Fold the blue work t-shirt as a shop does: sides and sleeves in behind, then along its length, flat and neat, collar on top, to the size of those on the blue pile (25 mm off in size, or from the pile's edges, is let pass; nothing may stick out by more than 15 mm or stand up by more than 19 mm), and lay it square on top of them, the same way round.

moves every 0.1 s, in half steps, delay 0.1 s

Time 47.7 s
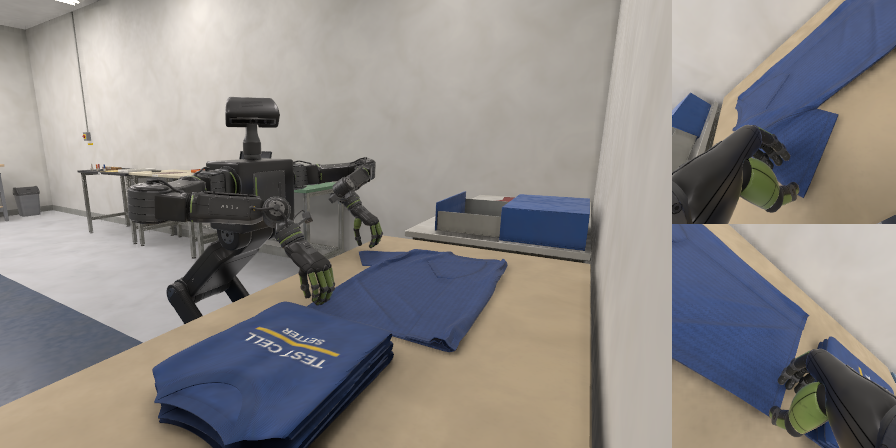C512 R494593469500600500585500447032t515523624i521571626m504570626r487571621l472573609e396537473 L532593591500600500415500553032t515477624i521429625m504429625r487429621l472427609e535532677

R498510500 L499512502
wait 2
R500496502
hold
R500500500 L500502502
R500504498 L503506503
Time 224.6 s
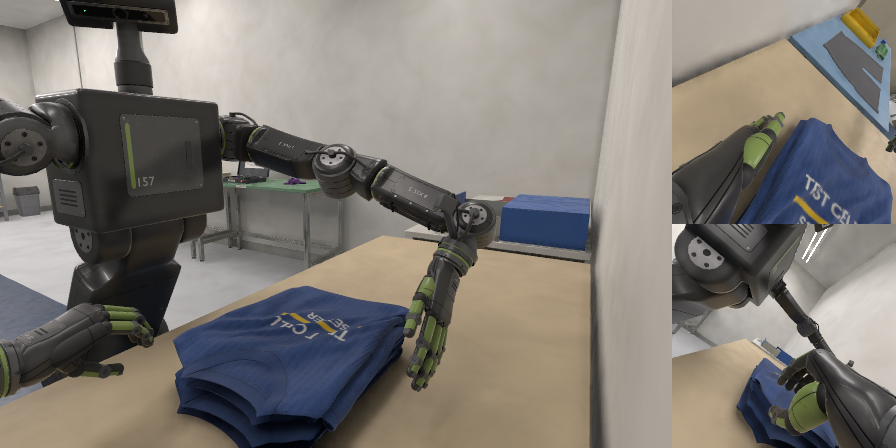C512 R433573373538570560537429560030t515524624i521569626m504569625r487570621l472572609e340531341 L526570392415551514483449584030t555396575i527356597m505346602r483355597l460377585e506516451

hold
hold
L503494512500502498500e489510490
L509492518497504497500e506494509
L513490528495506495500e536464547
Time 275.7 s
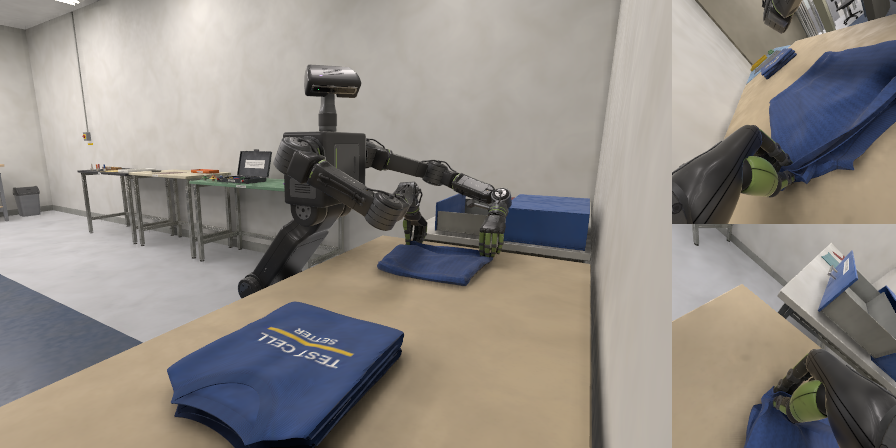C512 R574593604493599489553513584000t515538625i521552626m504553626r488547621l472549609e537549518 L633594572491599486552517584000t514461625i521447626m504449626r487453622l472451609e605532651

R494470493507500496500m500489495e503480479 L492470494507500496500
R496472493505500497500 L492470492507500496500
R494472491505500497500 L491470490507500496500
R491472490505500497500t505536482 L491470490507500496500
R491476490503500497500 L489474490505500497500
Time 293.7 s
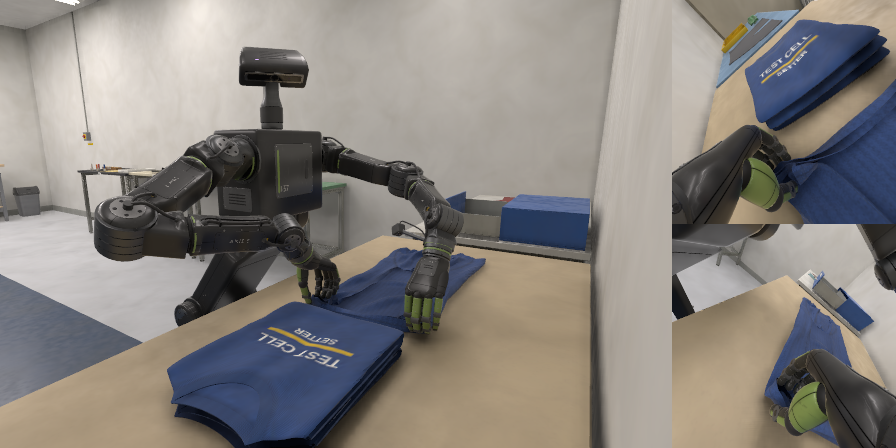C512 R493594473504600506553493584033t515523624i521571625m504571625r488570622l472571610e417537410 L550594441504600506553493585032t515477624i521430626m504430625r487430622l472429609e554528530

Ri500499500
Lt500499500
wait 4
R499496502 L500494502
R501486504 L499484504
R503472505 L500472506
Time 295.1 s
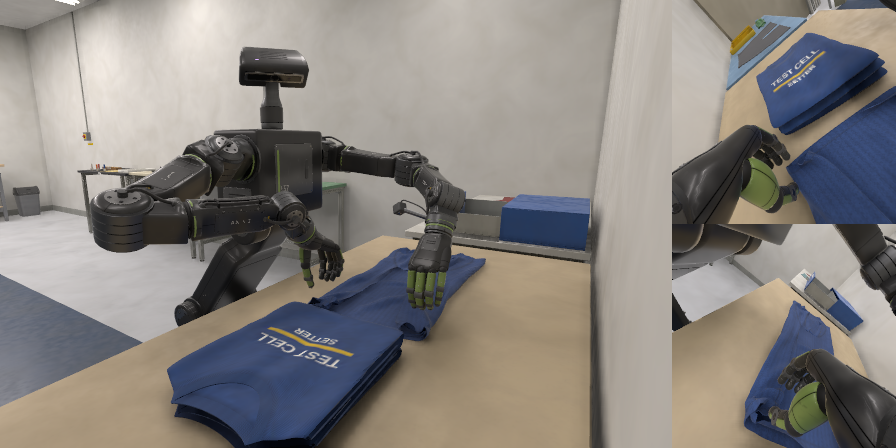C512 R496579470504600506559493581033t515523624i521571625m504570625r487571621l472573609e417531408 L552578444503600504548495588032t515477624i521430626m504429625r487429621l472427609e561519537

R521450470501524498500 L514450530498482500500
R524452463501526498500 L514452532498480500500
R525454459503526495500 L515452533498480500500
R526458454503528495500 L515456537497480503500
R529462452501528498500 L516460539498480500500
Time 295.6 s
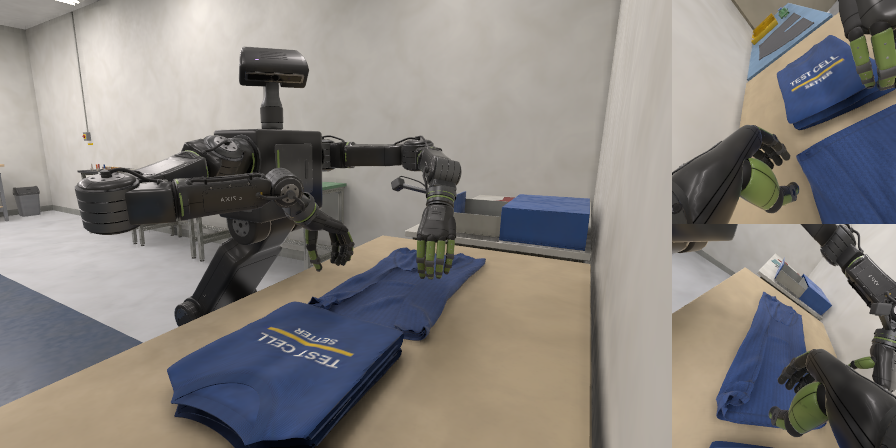C512 R502567460509599507574488566033t515523624i521571625m504570625r487571621l472573609e413526408 L556567451502600503533497595032t515477624i521430626m504429625r487429621l472427609e566511546

R531466449501526498500 L516466541498480500500
R532470445501526498500 L514468540498482500500e508460541
R531476443501526498500 L513474542499484502500e496414532
R531480443501524496500 L515480542499484502500e481384521
R530484445501522496500 L518484541500482500500e476402518
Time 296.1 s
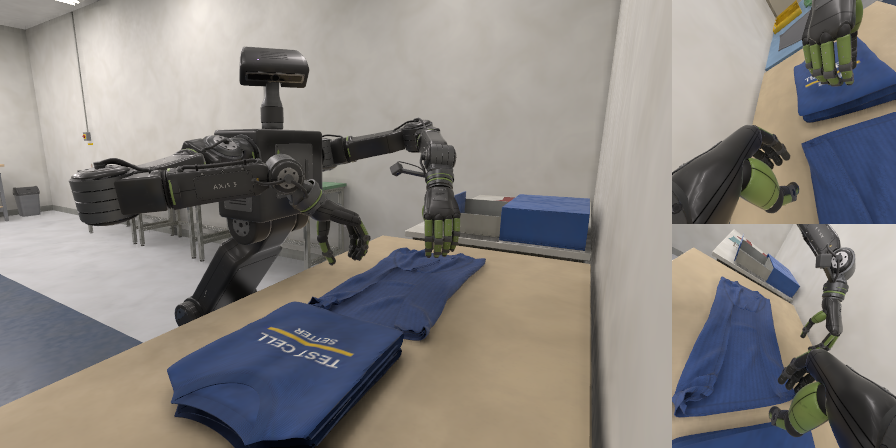C512 R511558443514599507589485543033t515523624i521571625m504570625r487571621l472573609e411522408 L561558463500600501514499599032t515477624i521430626m504429625r487429621l472427609e567490559

R528490448501520498500 L514490540500484500500e477428516
R523494459500516498500 L513494534498488500500e481450513
R517496471500512498500e506496499 L510496524498492500500e485468508
R511496485 L504498516500496500500
R503496495
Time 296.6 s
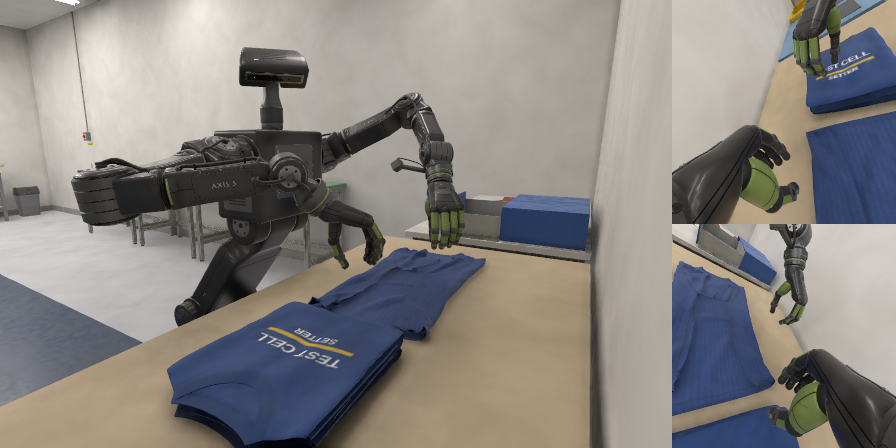C512 R517557432517598506594483531033t515523624i521571625m504570625r487571621l472573609e413522408 L564557470500600499504501600032t515477624i521430626m504429625r487429621l472427609e562477563

hold
hold
hold
hold
B498501500
B492504500
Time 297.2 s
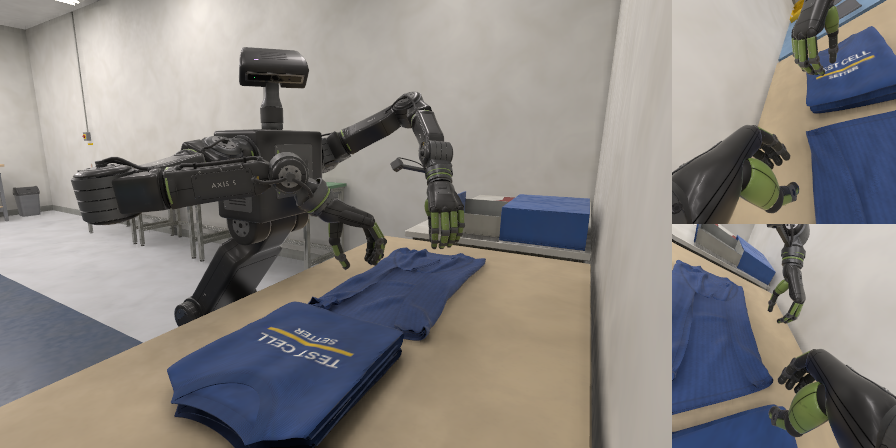C512 R517557432516598506594483531033t515523624i521571625m504570625r487571621l472573609e413522408 L564557470500600500504500600032t515477624i521430626m504429625r487429621l472427609e562477563

B481509500
B470514500
B460519500
B452523500
B446525500
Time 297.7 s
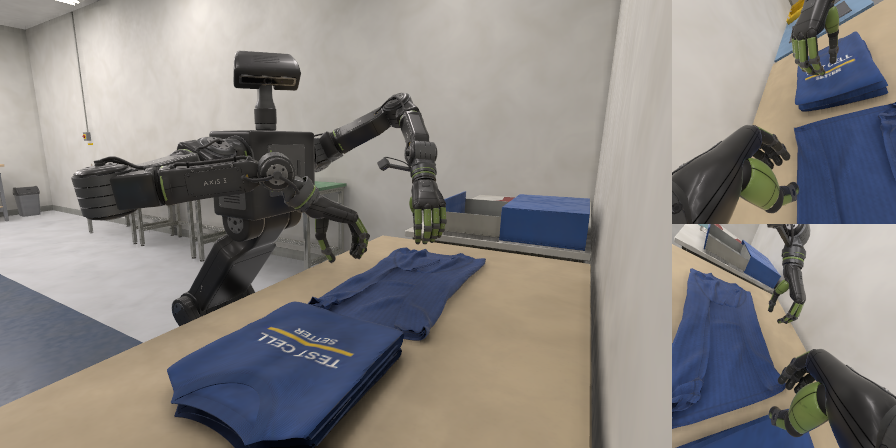C512 R506557449517598506593483531033t515523624i521571625m504570625r487571621l472573609e402522424 L553557487500600500504500600032t515477624i521430626m504429625r487429621l472427609e551476580

B444526500
B443527500
B445526500
B448524500
B455521500
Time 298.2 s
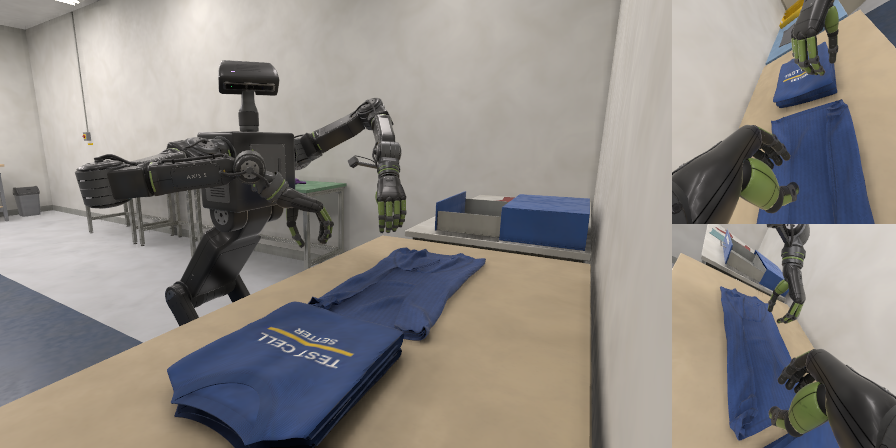C512 R488557478517598505594483531033t515523624i521571625m504570625r487571621l472573609e384522453 L535557515500600500504500600032t515477624i521430626m504429625r487429621l472427609e533477608

B464517500
B472513500
B483508500
hold
hold
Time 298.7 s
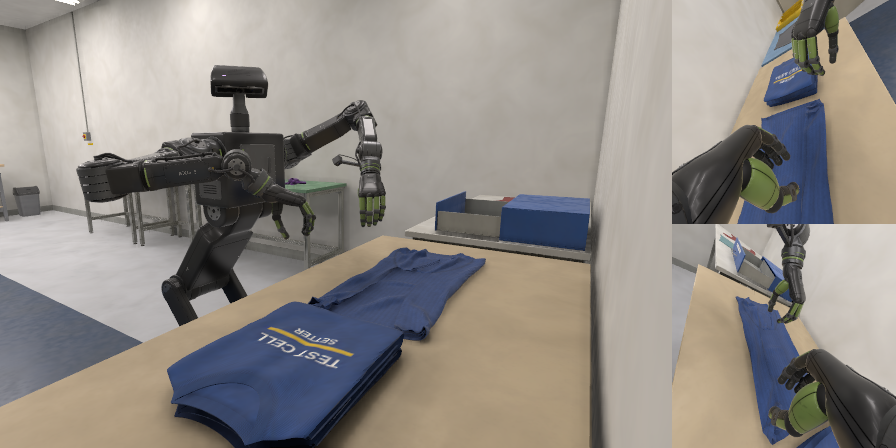C512 R479557490517598505594482531033t515523624i521571625m504570625r487571621l472573609e376522464 L526557528500600499504501600032t515477624i521430626m504429625r487429621l472427609e526477619

B500500500
L500500498
L490494500494502501500
L482488494489504505500
L479486481484508508500e509518502
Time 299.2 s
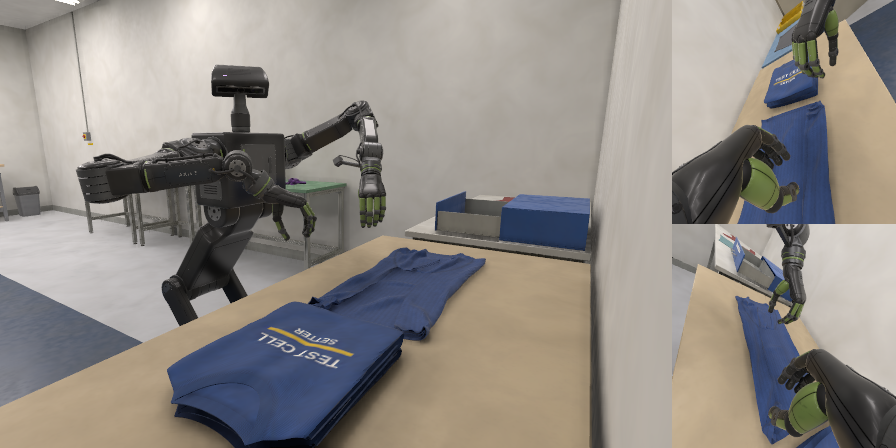C512 R480557489516598506594483531033t515523624i521571625m504570625r487571621l472573609e376522465 L526557526499600497505503600032t515477624i521430626m504429625r487429621l472427609e526477620

L473482467476510510500e511524501
L471474460470508512500e516534504
L473466457464506513500e519542510
L481454455457504511500e520548514
L491444457453498510500e518550516
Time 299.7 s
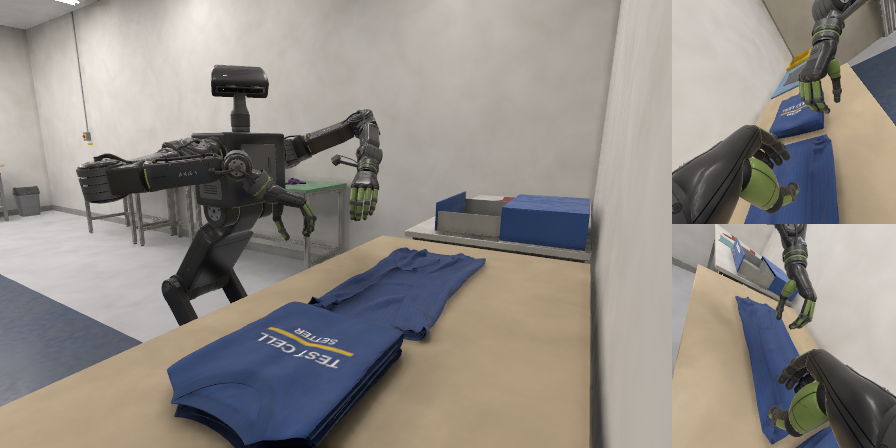C512 R480557489517598506594483531033t515523624i521571625m504570625r487571621l472573609e376522465 L519550514488595471510530595032t515477624i521430626m504429625r487429621l472427609e529485622

L508438459451490508500e518558516
L531438466452482506500e518564522
L552442479456474505500e515564527
L574448492462464503500e513570526
L593462508469456501500e509570529
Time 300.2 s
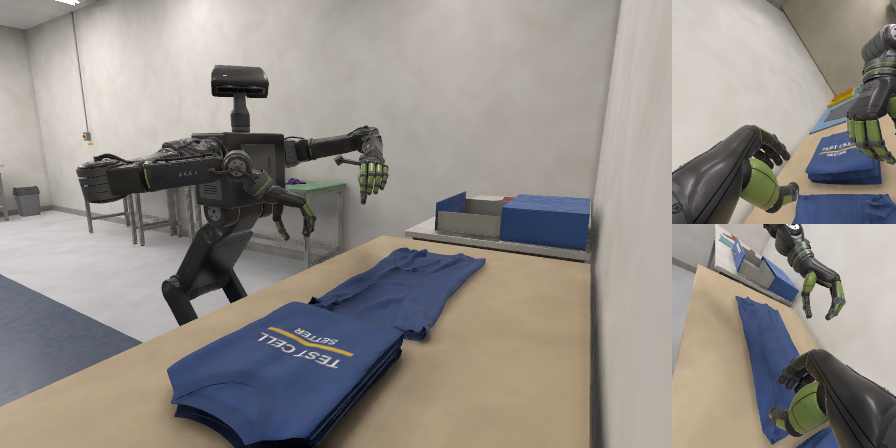C512 R480557489516598506594483531033t515523624i521571625m504570625r487571621l472573609e376522465 L529532503493571430491569572032t515477624i521430626m504429625r487429621l472427609e534503629

L612482526482448500500e506572533
L614506546494448501500e501566539
L612526561505450503500e498562540
L603546575516452506500e495560536
L589558585525458508500e491554539
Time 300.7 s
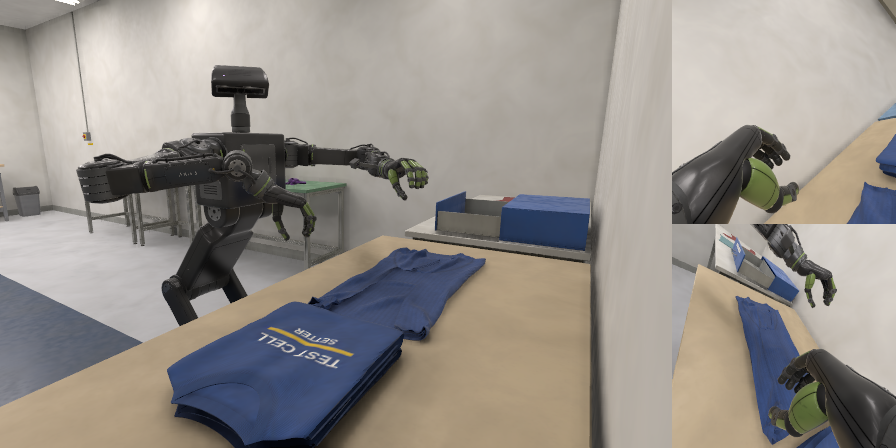C512 R480557489516598506594483531033t515523624i521571625m504570625r487571621l472573609e376522465 L561535516525570433458570558032t515477624i521430626m504429625r487429621l472427609e534520639

L572570589532468511500e489550538
L554574594536476514500e488544534
L535574592537482516500e486538536
L519570586535490516500e487532530
L508562581533496517500e486528528
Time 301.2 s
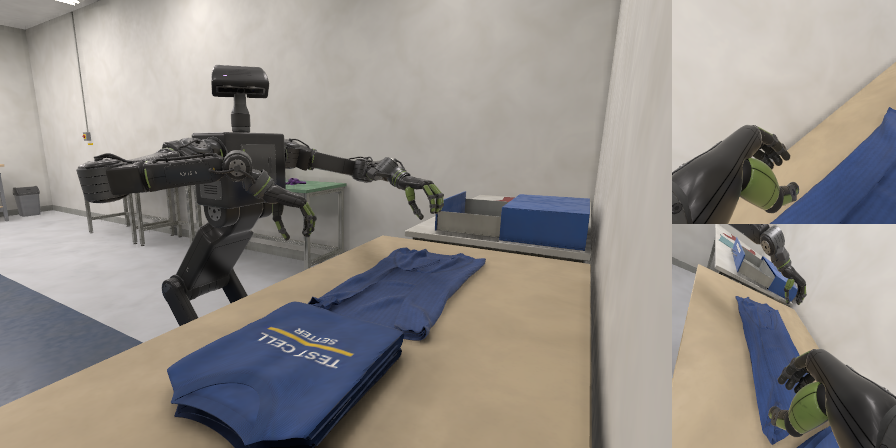C512 R480557489516598506594483531033t515523624i521571625m504570625r487571621l472573609e376522465 L574555540526589462438545564032t515477624i521430626m504429625r487429621l472427609e532530648

L499552570529500516500e488522526
L492542560524502513500e489516523
L491532548519504512500e492512516
L493522537515504509500e494510510
L494514524510504506500e496506507
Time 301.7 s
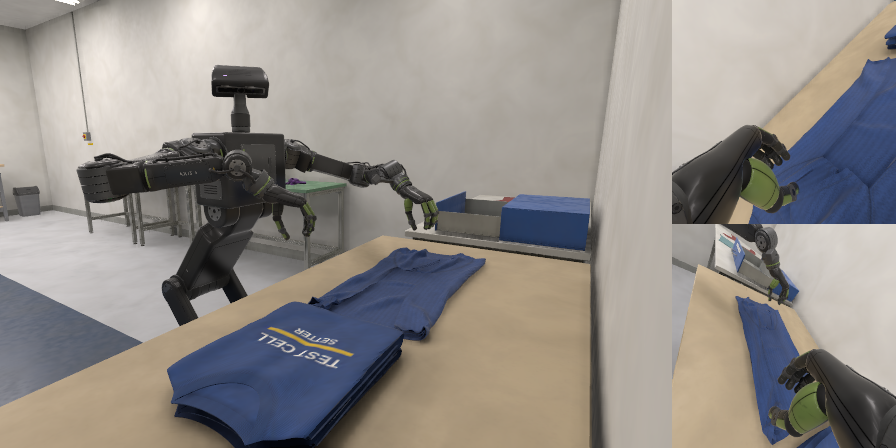C512 R480557489516598505594483531033t515523624i521571625m504570625r487571621l472573609e376522465 L573568557514598484435521573032t515477624i521430626m504429625r487429621l472427609e528535655

L495504512e499502502
hold
hold
hold
R504498499500504500500t500495500i500505500m500505500r500505500l500505500 L500498502500500502500t500503500i500497500m500497500r500497500l500497500
R509500496500508502500
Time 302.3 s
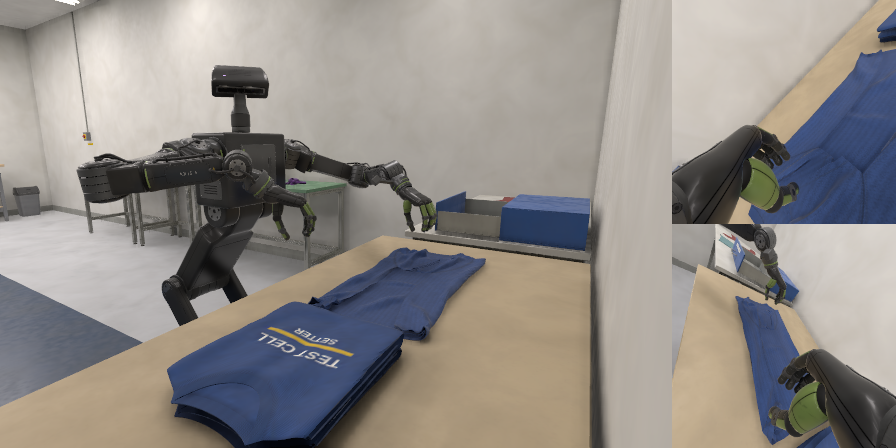C512 R480557489516598505594483530033t515523624i521571625m504570625r487571621l472573609e376522465 L572569559512598487435518574032t515477624i521429626m504429625r487429621l472427609e528536656

R516504492499514502500t500496500 L502500500502500501500m500498500
R522508488499518502500i500501500 L502502500502500501500
R525512484499522504500 L502506501502500501500
R529518483500524506500 L504510501503500503500
R529522483499526504500 L504512501503500503500
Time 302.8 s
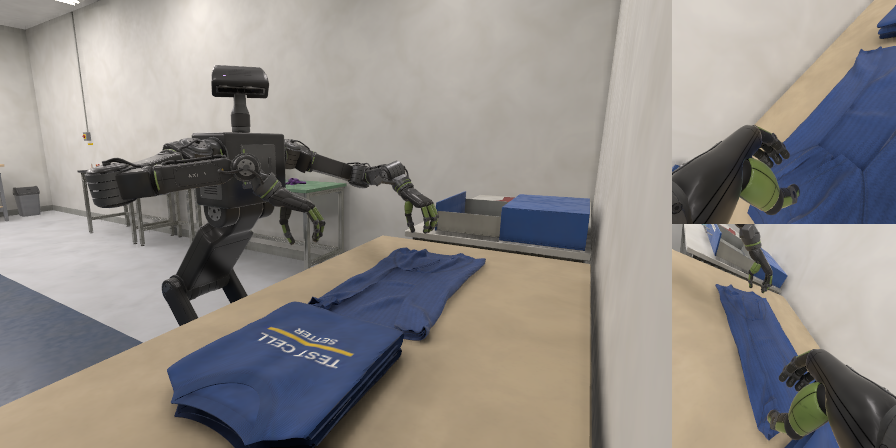C512 R486560486514599503598486515042t515518624i521575625m504575625r487576621l472578609e381524464 L573571559510599489435514575038t515480624i521427626m504427625r487426621l472424609e528536655

R528526481499526504500 L504514501503500503500
R527530483500526506500 L504518501505500503500
R525534484500526506500 L504520501
R525536484499526504500 L504522501502500501500
R523538484497528505500 L504524501503500503500
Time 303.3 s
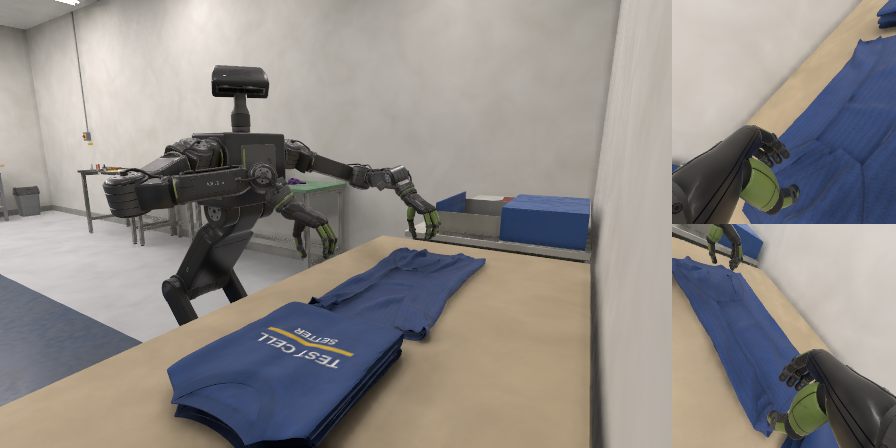C512 R494568480509600501599491490042t515518624i521575625m504575625r487576621l472578609e390530463 L575576559507599492435510575038t515480624i521427626m504427625r487426621l472424609e528537653

R523538484497526505500 L504526501503500503500
R522540482499526504500 L504528501503500503500
R520546483501526506500 L507534502505500505500
R519552485501526506500 L506538500505500505500
R515550486500522506500 L504540501505500505500
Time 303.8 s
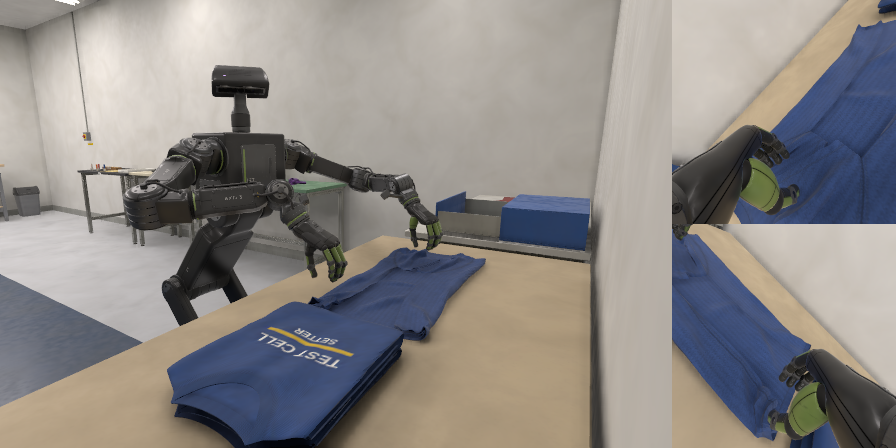C512 R501582474503600499593497463042t515518624i521575625m504575625r487576621l472578609e401538465 L577586559502600497434504575038t515480624i521427626m504427625r487426621l472424609e528540649

R509546487501518504500e525516508 L502538501505500503500
R506536490500514502500 L502530501504500501500
R505524495500510502500 L502522501502500501500
R501512498500506502500
hold
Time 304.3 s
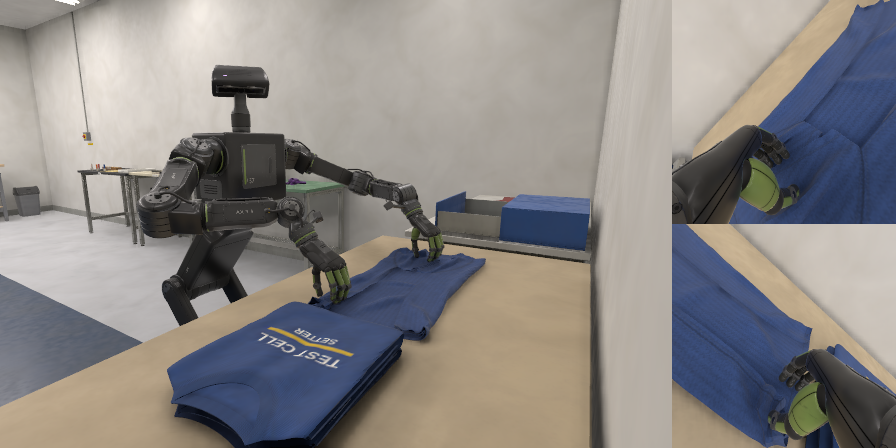C512 R503592472500600500588501452042t515518624i521575625m504575625r487576621l472578609e405542467 L578594559499600500434500576038t515480624i521427626m504427625r487426621l472424609e528543646

hold
hold
L499498502
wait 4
R498500500 L498500500
R498504500 L498502500
R498508500 L498504500
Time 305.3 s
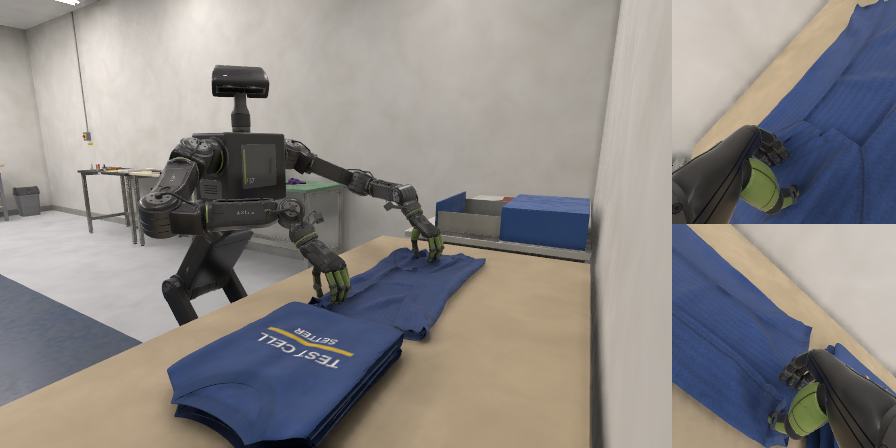C512 R503592472500600500588500452042t515518624i521575625m504575625r487576621l472578609e405542467 L578595559500600500434500576038t515480624i521427626m504427625r487426621l472424609e528543646

R498508500 L498504500
R499508502 L498504500
R499508502 L499504502
R499506502 L499506502
R500506500 L499504502
